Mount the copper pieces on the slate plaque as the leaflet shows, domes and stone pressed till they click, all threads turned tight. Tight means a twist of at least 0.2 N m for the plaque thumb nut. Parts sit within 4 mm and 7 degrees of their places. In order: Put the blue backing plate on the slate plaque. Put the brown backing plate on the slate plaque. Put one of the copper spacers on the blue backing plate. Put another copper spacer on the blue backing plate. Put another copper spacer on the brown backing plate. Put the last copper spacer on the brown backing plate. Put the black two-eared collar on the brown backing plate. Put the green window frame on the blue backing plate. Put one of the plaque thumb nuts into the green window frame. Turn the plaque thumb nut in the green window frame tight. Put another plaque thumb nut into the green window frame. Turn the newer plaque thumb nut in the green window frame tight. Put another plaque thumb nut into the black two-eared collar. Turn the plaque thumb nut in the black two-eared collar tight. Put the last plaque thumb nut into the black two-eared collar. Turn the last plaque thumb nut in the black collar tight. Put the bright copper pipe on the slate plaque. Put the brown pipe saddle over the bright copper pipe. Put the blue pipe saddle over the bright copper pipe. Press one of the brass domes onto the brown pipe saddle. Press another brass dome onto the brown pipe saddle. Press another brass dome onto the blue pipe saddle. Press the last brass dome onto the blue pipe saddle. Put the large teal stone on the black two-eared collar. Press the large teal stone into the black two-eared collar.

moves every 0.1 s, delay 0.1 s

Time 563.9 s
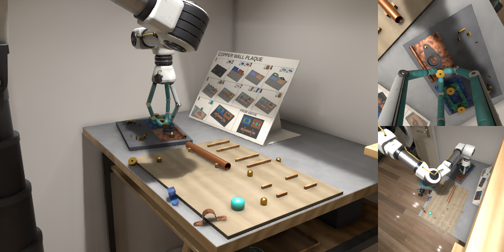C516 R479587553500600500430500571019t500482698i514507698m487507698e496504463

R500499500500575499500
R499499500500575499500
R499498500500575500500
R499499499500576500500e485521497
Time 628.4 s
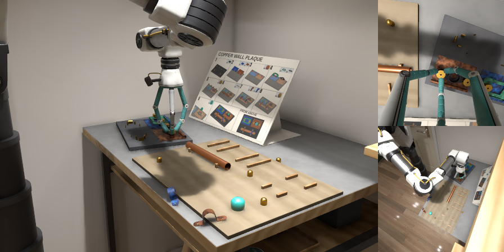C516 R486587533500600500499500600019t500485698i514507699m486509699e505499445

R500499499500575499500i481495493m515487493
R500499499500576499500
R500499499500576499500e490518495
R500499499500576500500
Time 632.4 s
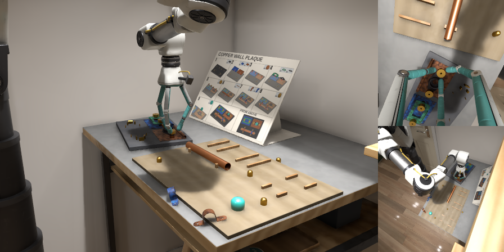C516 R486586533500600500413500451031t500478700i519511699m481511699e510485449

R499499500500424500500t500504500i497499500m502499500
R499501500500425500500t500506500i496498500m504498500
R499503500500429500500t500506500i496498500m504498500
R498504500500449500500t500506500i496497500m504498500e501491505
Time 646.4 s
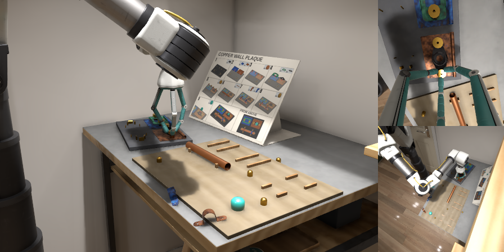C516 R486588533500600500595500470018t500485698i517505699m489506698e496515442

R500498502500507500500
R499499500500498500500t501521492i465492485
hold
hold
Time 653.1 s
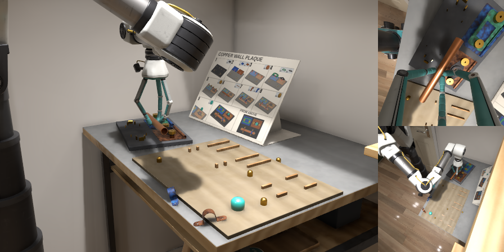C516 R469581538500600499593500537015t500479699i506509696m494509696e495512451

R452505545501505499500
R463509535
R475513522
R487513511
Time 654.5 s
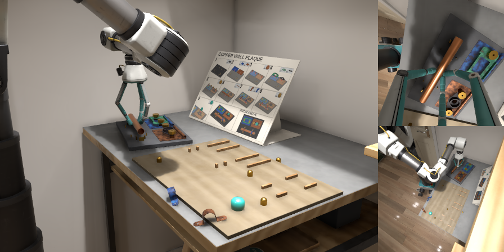C516 R455587552500600500595500532015t500479699i506509696m494509696e485517466

R498506500
R499506499
R499506499t500511497i496494498m504493498
R499506499t500504499i499498499m501498499
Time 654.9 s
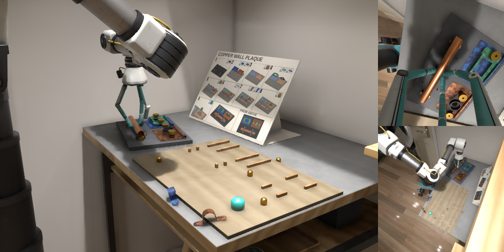C516 R455589552500600500595500532015t500479699i506509696m494509696e484518465

R499506500t500499500i501500500m499500500
Rt500499500i501500500m499501500
Rt500498500i502501500m498501500
Rt500498500i502501500m498501500
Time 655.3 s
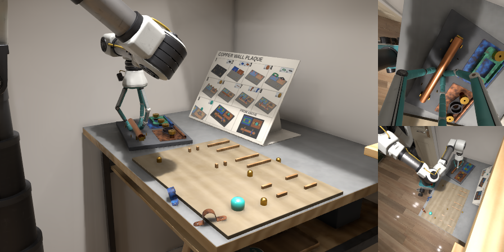C516 R455591552500600500595500532019t500477699i507510696m493510696e484519465

Rt500495500i508503501m493502501
Ri511503502m489503502
Rt500498500i511502502m489502502
Rt500502500i507501502m492501502
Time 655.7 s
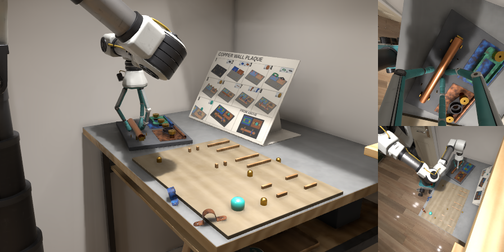C516 R455591552500600500595500532030t500472699i514512697m487512697e484519465

Rt500502500i504500501m495500501
R499493499m497500501
R500483497i502500501
R504474485502499500500e516491484
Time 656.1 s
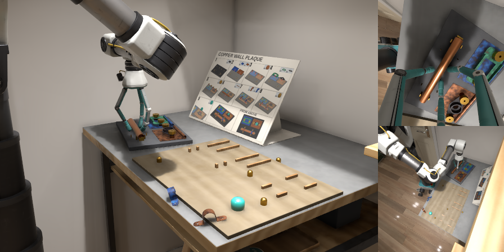C516 R455590552500600500595500532038t500474699i522513699m478513699e484518465

R511472465505497500500e526491460
R518477445508496499500e532492434
R523485430509495499500
R526491424510494498500
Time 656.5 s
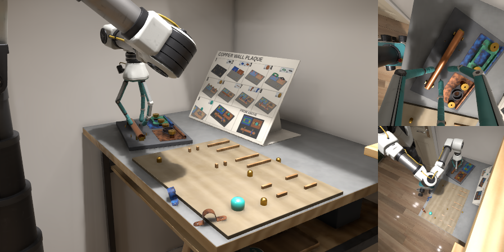C516 R458583543501600505594498534040t500474699i523513700m478513699e491516454

R526496422510494498500
R526498422511494498500
R525499421511494498500e509460391
R526499421511494497500e503446392
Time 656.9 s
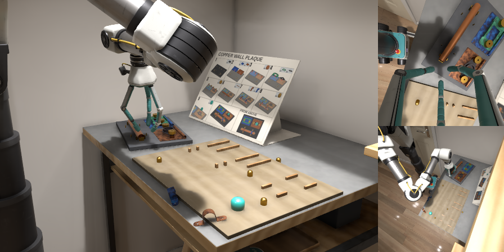C516 R469581515502598520591490540039t500474699i523513700m478513699e500508410

R526499422511494497500
R525499422511494497500
R526499422511494497500
R526499422511494496500
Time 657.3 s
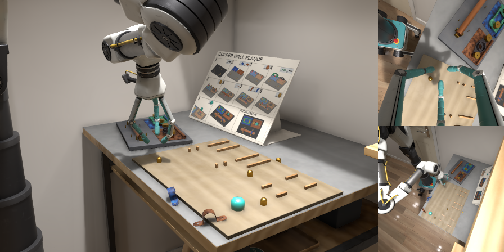C516 R479581489504594533588481544039t500474699i523513700m478513699e497485377

R527499422511494496500
R523499430510494496500
R517498443508495497500
R511499456506496499500e484459484
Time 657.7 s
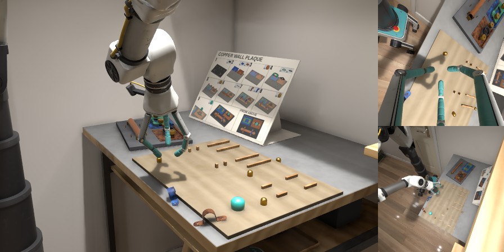C516 R489581465506589545583471547039t500474699i523513700m478513699e492456363

R510499463505497499500e482475484
R510499467505497499500e478485480
R509500468504497499500
R508500471503497499500
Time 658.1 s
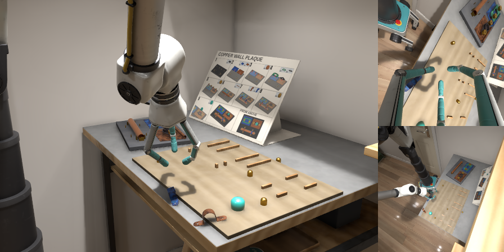C516 R494580452506586551581466548039t500474699i523513700m478513699e485449356

R508500474503498499500
R508500476503498499500
R507500477504498499500
R507499477504498499500
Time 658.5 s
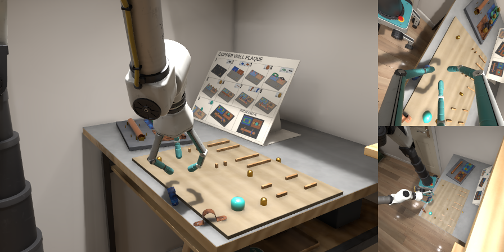C516 R496581444506584553580464548039t500474699i523513700m478513699e478449350

R511499467505498498500e456514473
R518500450507497496500e444518470
R522501438509496496500
R523503434509496496500
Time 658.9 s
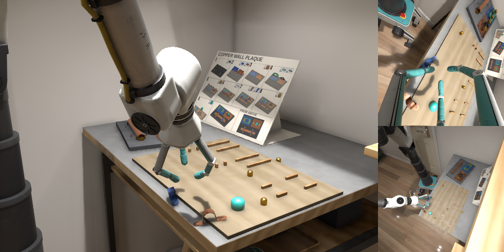C516 R502581430506581559577459548039t500474699i523513700m478513699e458455339

R520504444507498497500
R515508461504499498500
R509508478
hold
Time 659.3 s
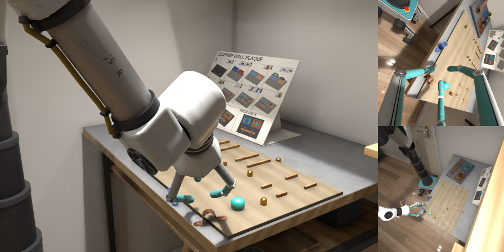C516 R508583413507575566574452547039t500474699i523513700m478513699e450461335

R502502497
R500500500
hold
hold
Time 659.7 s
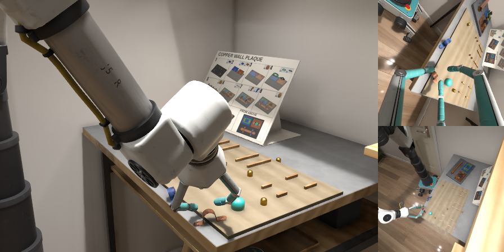C516 R509584411507575565574452547039t500474699i523513700m478513699e450462335

hold
hold
R500499502
R500499503
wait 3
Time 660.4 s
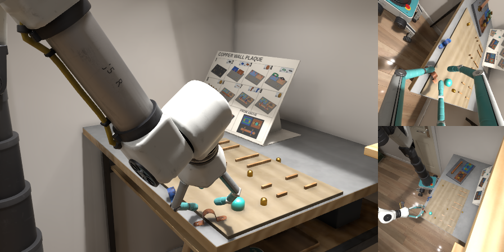C516 R509584411507575565574452547039t500474699i523513700m478513699e450462336

R501502502e525486508
R502508502e538481513
R503513502e543483518
R503516501e539491518
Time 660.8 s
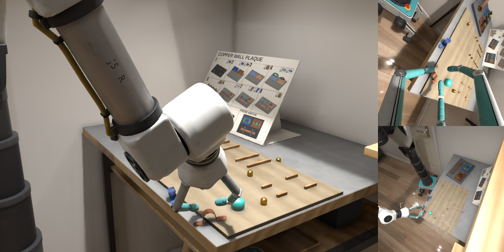C516 R510586412507575566574452547039t500474699i523513700m478513699e459456339

R502515500e532496516
R501512500e523501512
R501508501t500504501i495497500m504498501e515502508
hold
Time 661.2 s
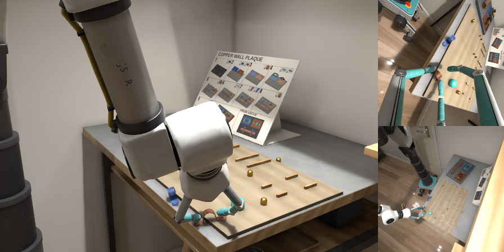C516 R511591412507575566574452547039t500474699i523513700m478513699e466455343

R499501501t500504500i495497500m504498500
Rt500506500i496498500m505497500
Rt500505498i494497498m506496498
Rm506496498
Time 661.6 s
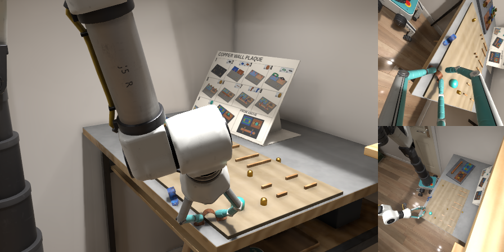C516 R511591412507575565574452547026t500480700i516509699m483511700e468455343

Rt500505498i495497498m507495497
hold
Rm504494499
hold
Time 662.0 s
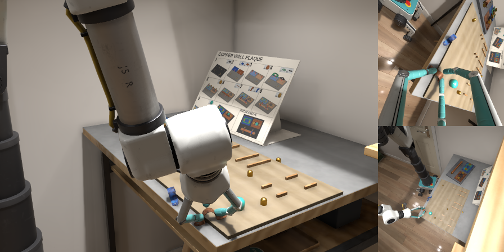C516 R511591412507575565574452547021t500481699i511506698m485511699e468455343

hold
hold
hold
R499499500
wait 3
R499486501t500504500m505493498
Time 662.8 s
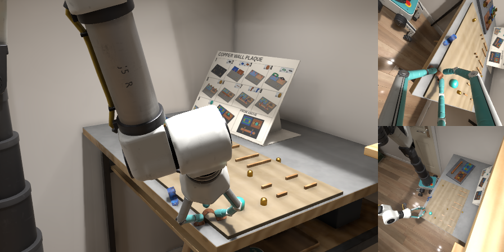C516 R511591412507575565574452547021t500481699i511506698m484511700e468455343

R498475505e500480501
R491466521500499501500
R484465540499498502500
R477472559
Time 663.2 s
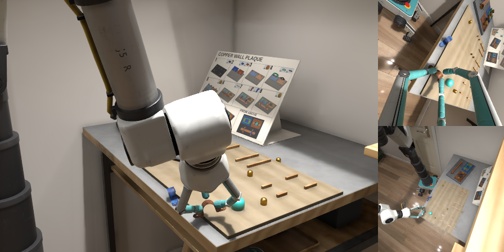C516 R509584415506576565574453548021t500480700i511506698m484510700e467448343

R473482570500498502500
R470491576500497502500
R470495578500497503500
R470498578499497503500
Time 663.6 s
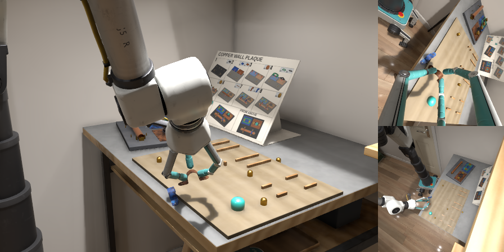C516 R501578435503576565574455549021t500480700i511506698m484510700e468449344

R470499576499498503500
R473498566499498502500m504493498e529531521
R478498556e536519527
R481499547500498501500e539510532
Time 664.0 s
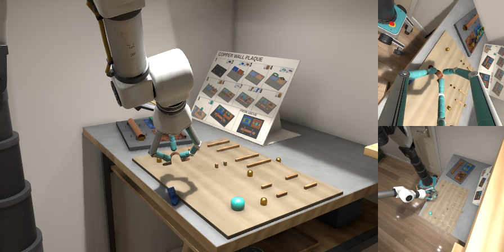C516 R491578460499577564574458552021t500480700i511506698m484510700e477460349

R479501549500498502500
R476500558500498503500
R472498569500498503500e549516560
R470498576500497503500e544524563
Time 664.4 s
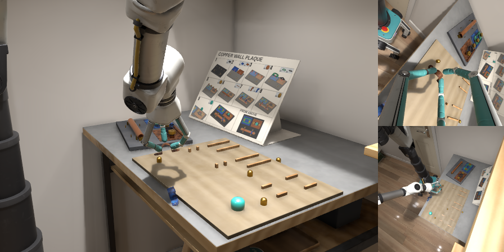C516 R484578477497577564574459554021t500480700i511506698m484510700e492464363

R468498578500497503500e535532562
R467498578500498503500e528536564
R467498578500498503500e524534568
R467499578499498503500e520531574
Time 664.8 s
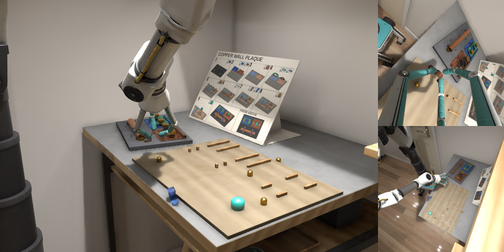C516 R473578506491577563573462556021t500480700i511506698m484510700e508476393

R468499577499498502500e516525578
R468499577499498502500e511520581
R469498577500498502500e506514581
R469498577500498502500
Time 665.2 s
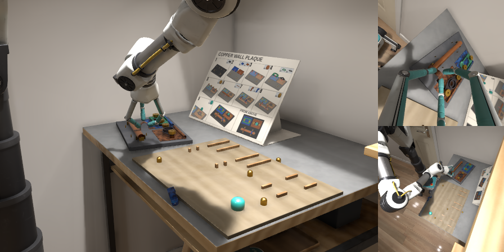C516 R463579529487577562573465558021t500480700i511506698m484510700e512483414

R470500574500498502500
R471502570500498502500e490508572
R475505559
R482510541
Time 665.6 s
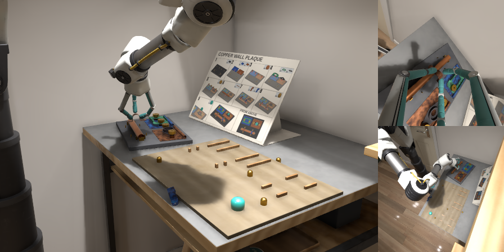C516 R452579558483577561573467561021t500480700i511506698m484510700e509487447

R489511523
R495507509
R498502503
hold
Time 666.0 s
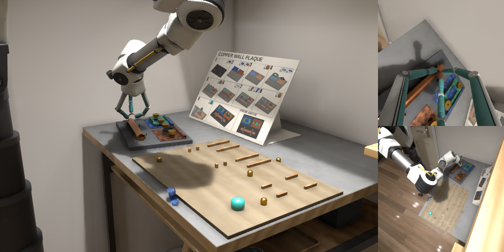C516 R448582566483577561572468561021t500480700i511506698m484510700e507490452

hold
hold
hold
hold
R499500499
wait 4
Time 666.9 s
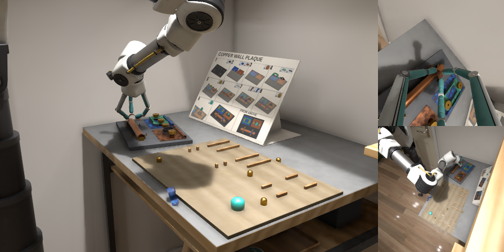C516 R448583566483577562573468561021t500480700i511506698m484510700e507491452

R499499500500498501500
R500500501500495502500
R500501501
R500503501
R498505500
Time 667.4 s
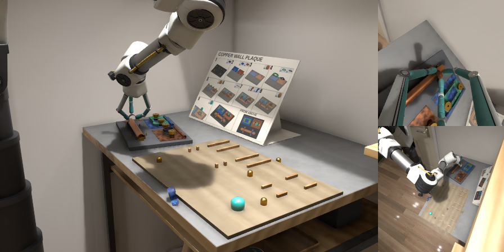C516 R448583566479577561571469564021t500480700i511506698m484510700e507489452

R498506500
R498506500
R499506500
R499506500t500506498m503494498
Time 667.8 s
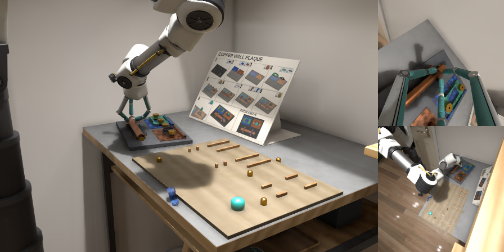C516 R448585566479577561570469564021t500480700i511506698m484510700e507491452

R498506500t500504498m503495498
R498506500t500502499m501498499
R499506500t500499501m501500500
Rt500498501i501501500m499500500
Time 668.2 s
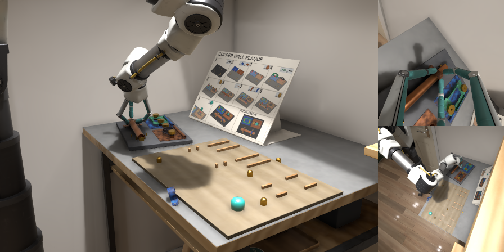C516 R448588566479577561570469564022t500480699i511506698m483510700e506493452

R499500500t500498500i502501500m499501500
Rt500497500i503502500m498501500
Rt500495500i506504501m495502500
Rt500496500i508504501
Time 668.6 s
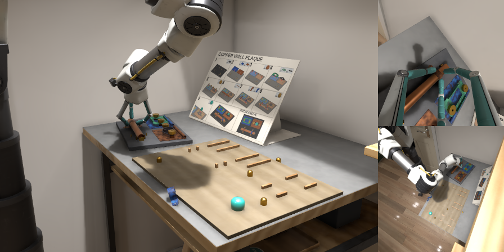C516 R448589566479577561570469564029t500476700i514508698m481512700e506493452

Rt500498500i507504502
Rt500499500
Rt500499500i502502501
R499495498i501501500m497501500
R500486494500499499500m497502500
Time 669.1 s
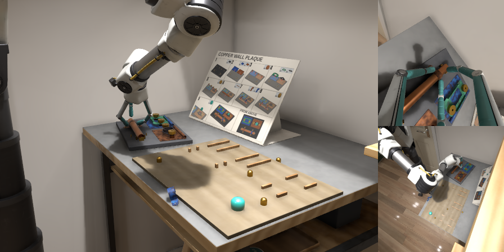C516 R448588566479577561570469564036t500475700i521512700m479512699e506493452

R504479483499496498500t500498500i502501500e513473490
R510478464498491495500t500499500e518460481
R515482446497485492500
R519488433496481490500m501500500e519452462
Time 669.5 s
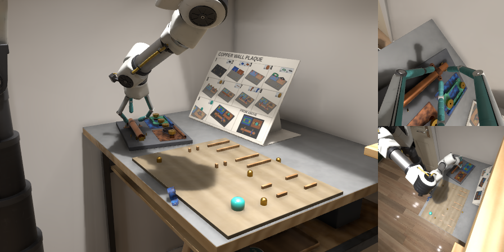C516 R450583561478577559567468567041t500473700i522513700m477514699e509486449

R521493427495478490500e516457453
R521496425494476490500e511465448
R521497424495475490500e507469442
R520498424495474491500e503472441
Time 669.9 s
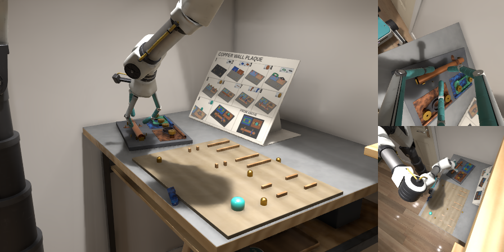C516 R458581534474583549541464584040t500473700i523513700m477514699e516470429

R520499424495474492500e498477441
R520499424496474493500e493482438
R520498425496474493500e488489435
R519499424496473494500e483495432
